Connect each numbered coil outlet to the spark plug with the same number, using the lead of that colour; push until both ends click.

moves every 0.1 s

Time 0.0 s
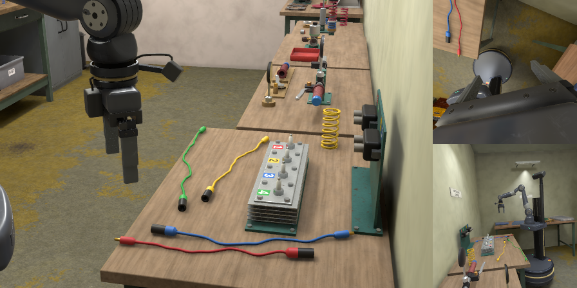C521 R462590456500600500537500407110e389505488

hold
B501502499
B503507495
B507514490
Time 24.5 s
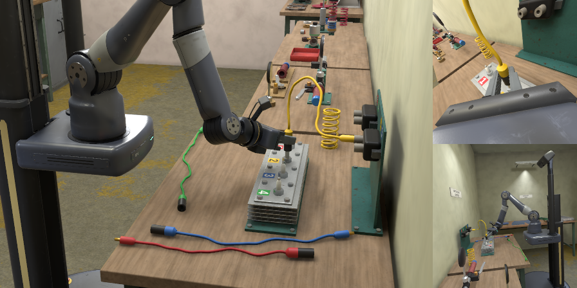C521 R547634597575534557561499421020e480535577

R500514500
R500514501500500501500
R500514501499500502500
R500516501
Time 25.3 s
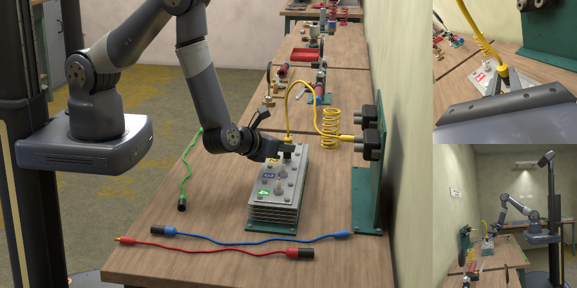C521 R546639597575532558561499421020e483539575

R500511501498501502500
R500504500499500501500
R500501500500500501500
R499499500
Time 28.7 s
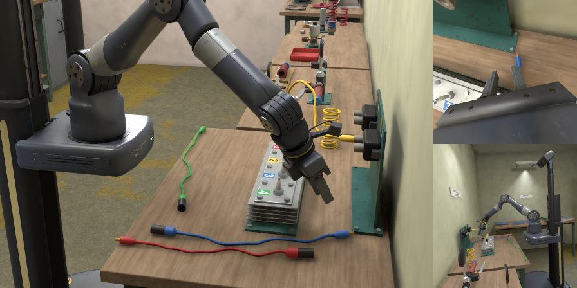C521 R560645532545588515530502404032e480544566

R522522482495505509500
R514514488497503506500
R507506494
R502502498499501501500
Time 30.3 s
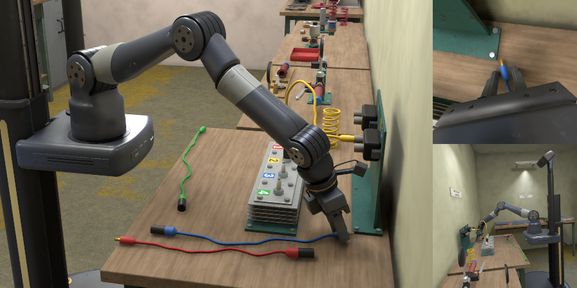C521 R567663527537592508521500402032e489561563

hold
hold
hold
hold
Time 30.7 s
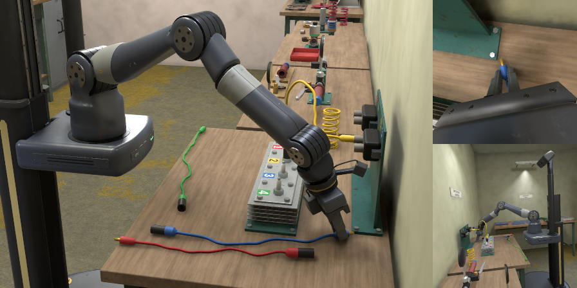C521 R567663527537592508521500402014e489561563

hold
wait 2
R500497500
R500494500
R499485502
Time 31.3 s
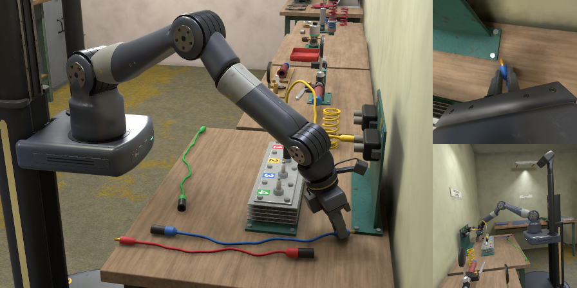C521 R567661527537592508521500402014e489561563

R497477504501501500500
R495467508502504500500
R493461513503506500500
R490455519504508500500
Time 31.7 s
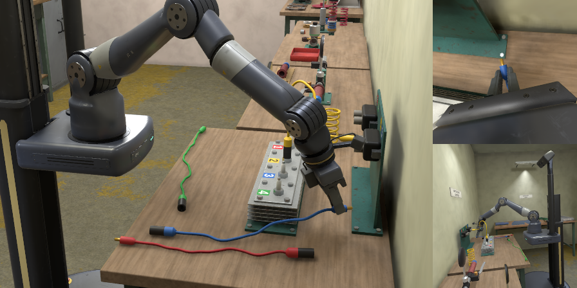C521 R565647531538592509515503401014e485550567

R488455523505509500500
R487454525505510500500
R487454525505510500500
R489456523505510500500
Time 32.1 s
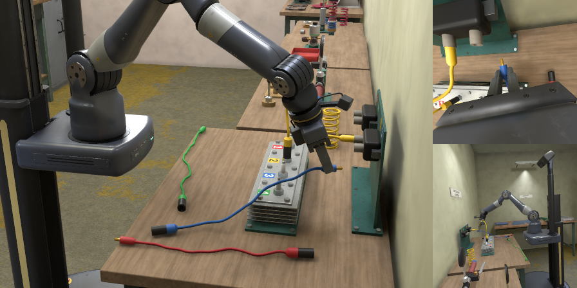C521 R560627541540591509500510401014e477533576

R492461522506510500500
R499473518506510501500
R506486513505510501500
R511498507504509500500
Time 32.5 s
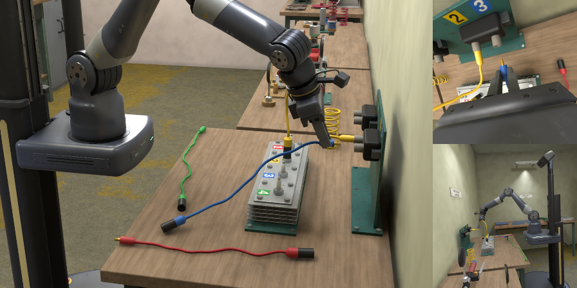C521 R561617548541591510485518403014e473526582

R512504503503507499500
R510505501503504500500
R505503500502502500500
hold
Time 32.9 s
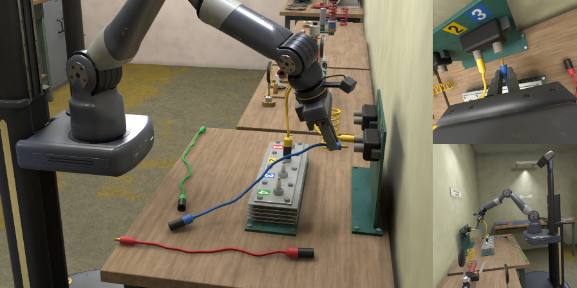C521 R564619549541590511479521405014e476528581

hold
R499499500
hold
R500499500
R503499500
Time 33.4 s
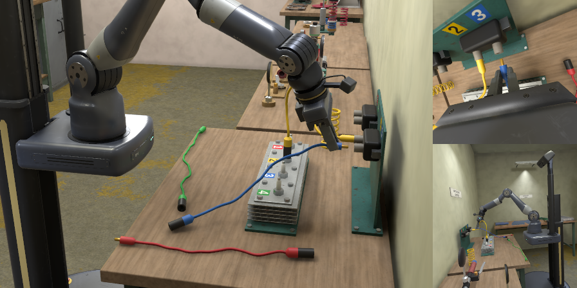C521 R565619549542590511479521405014e476528581

R507500499499501501500
R511500498
R513499498
R514499498500500499500
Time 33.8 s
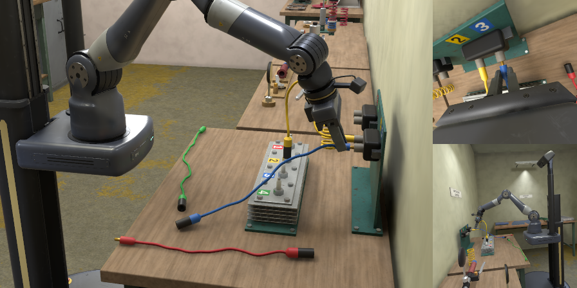C521 R570620548541591510478520405014e479532580

R515500497499501498500
R513500497499501497500
R512500497
R512500497
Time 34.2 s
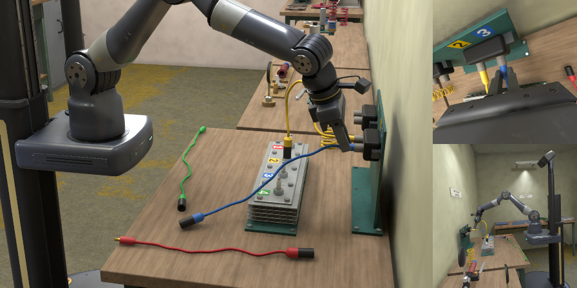C521 R571620547540591511479521405014e481534580

R512500497
hold
hold
R505499499499501498500
R500499500499500499500
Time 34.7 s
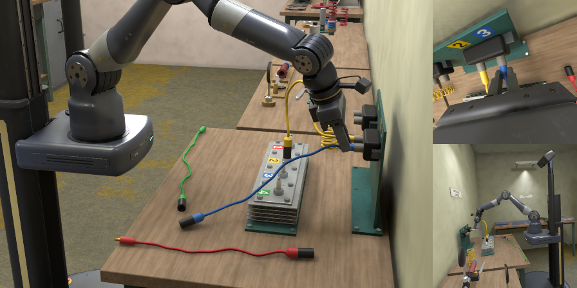C521 R571620547540591510479520404014e481534580

R498499500
R499499500500500500500
hold
hold
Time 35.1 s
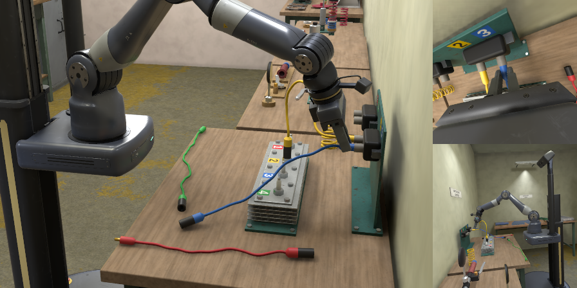C521 R571620547540591510479520404014e480533580

R499499500500500499514
hold
hold
hold
hold
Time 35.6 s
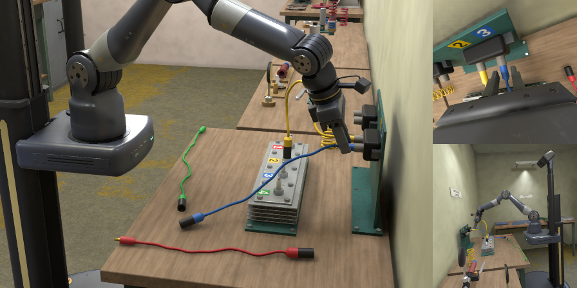C521 R571620547540591510479520404028e480533580

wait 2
R498497500
R496492500
R493483498
R489475497
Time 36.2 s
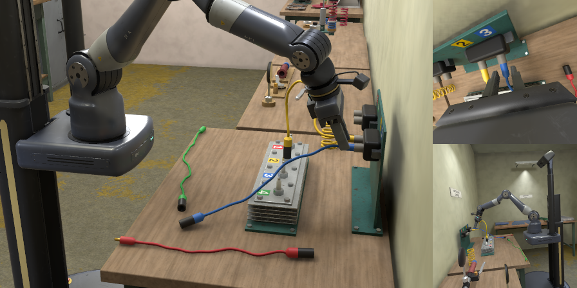C521 R570616547540591510479520404028e478531580

R482471496499499502500
R475475497498496504500
R468487498497493506500
R461500500496490508510
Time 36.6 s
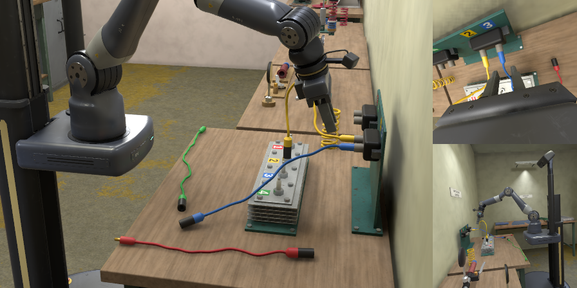C521 R560607546535593510483517403028e472525582

R456509501495488511500
R454514501494486512500
R454516501494486512500
R453516501494486512500
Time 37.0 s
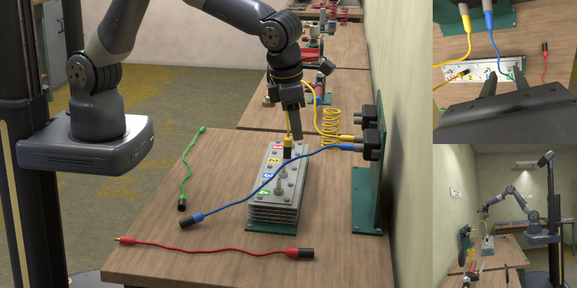C521 R541612546518598507501507400038e466520584

R453517501494486512500
R455518500494486513500
R458522498494486513500
R462526497494486512500
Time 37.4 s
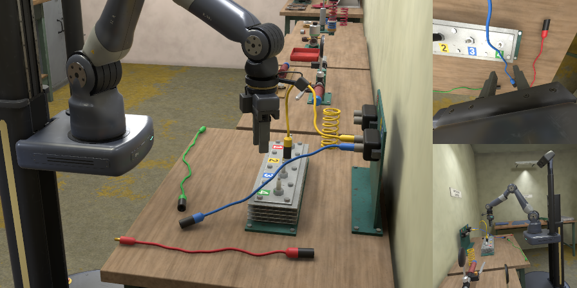C521 R521621546499600500521500402038e463518586

R464530496493486512500
R464532495493486512500
R466532495494486512500
R466531495494486512500
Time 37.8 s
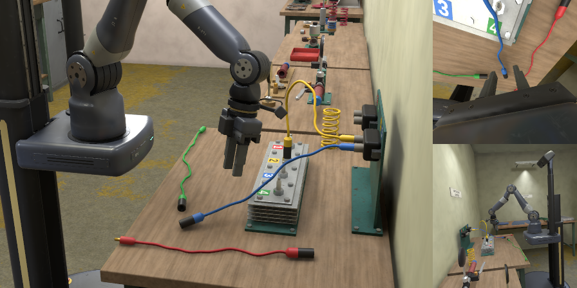C521 R506635544482598489542497409038e465520585

R466532495494486512500
R468530495494487511500
R472526495494489510500
R477521496495491508500
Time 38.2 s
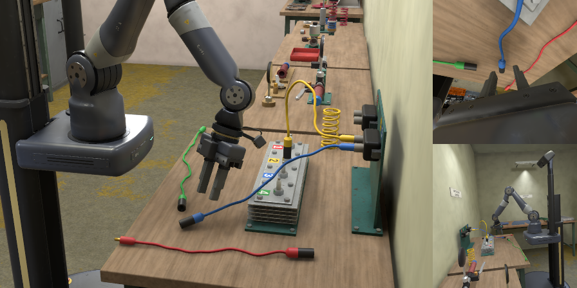C521 R493648542470592476559498419038e471524582

R485513497497494505500
R492506499499497503500
hold
R499500500
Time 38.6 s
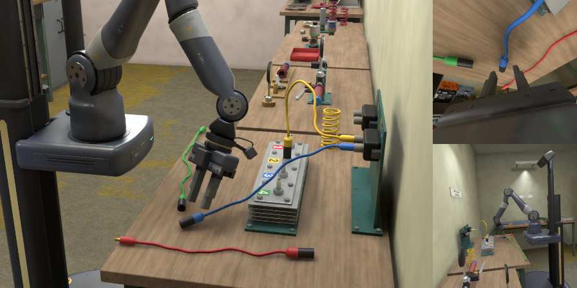C521 R489652541466590471564499423038e473526581

R499500500
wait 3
R499500500500502500500
R497501499500505500500
R495502498500509499500
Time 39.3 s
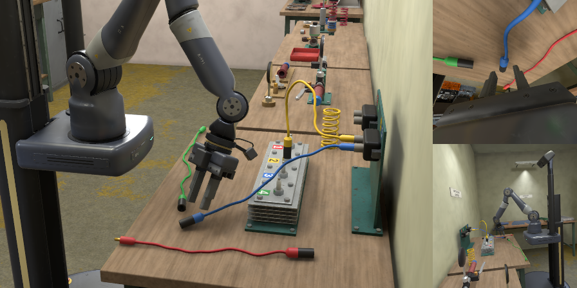C521 R488652541465590473561499421038e473527580

R494503497500514499500
R493504497500516499500
R493505497501517499500
R494508498501514499500
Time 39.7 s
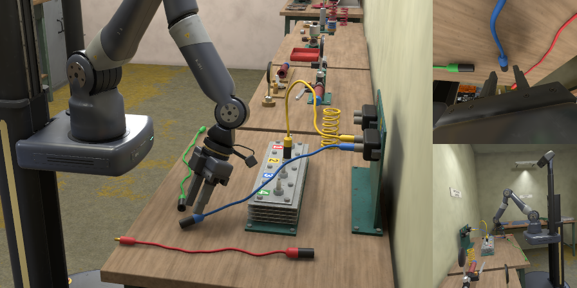C521 R485654540461590481542499409038e473529576

R496512498500511500500
R499515499500506500500
R501518501
R501514501
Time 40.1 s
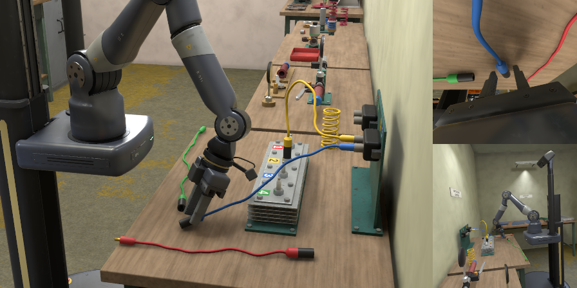C521 R485660539460590486532500405038e476534572

R500507501
R500502500
hold
R499500500
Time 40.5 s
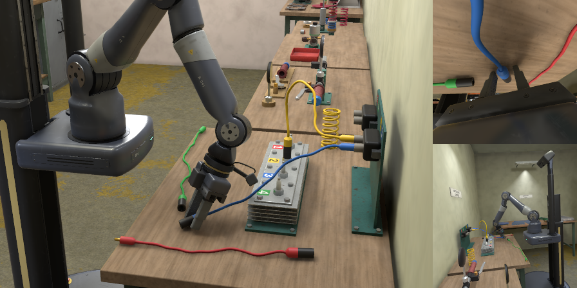C521 R485662539460590486532500405038e477535572

R499500500500500500463
hold
hold
hold
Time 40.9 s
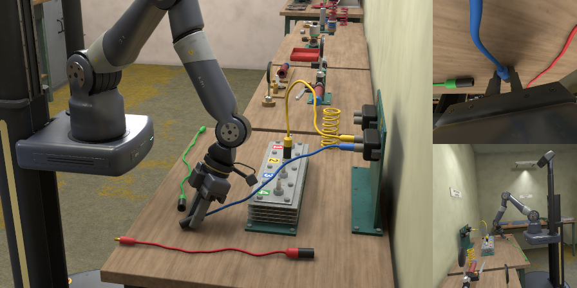C521 R485663539460590486532500405020e477535571

hold
hold
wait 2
R499497501
R500494501
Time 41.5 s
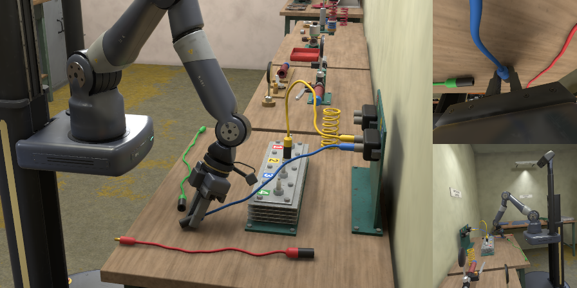C521 R485662539460590486532500405020e476535572

R502487502500500499500
R504482504501499497500
R510478508504499493500
R517478512506498490500
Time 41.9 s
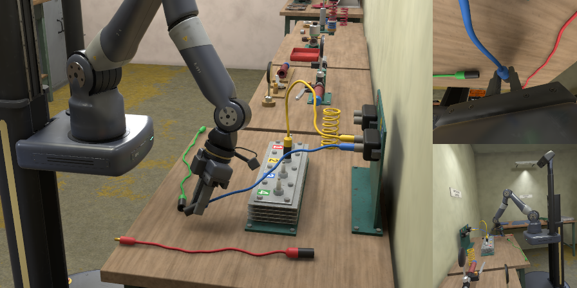C521 R489654542467594489533501406020e473529575

R524480516507497487500
R527483519508496485500
R528483520509496483500
R528483520510496483500
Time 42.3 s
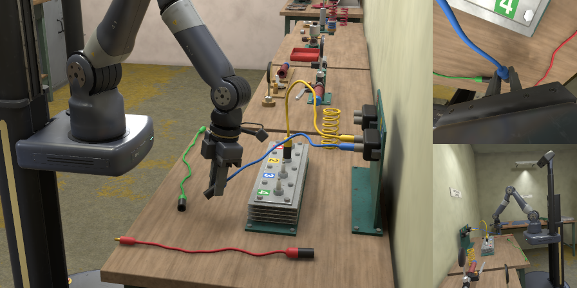C521 R500647550489599499539503408020e466522580

R529483519510496483500
R529483519509496483500
R529483520509496483500
R528484520510497484500
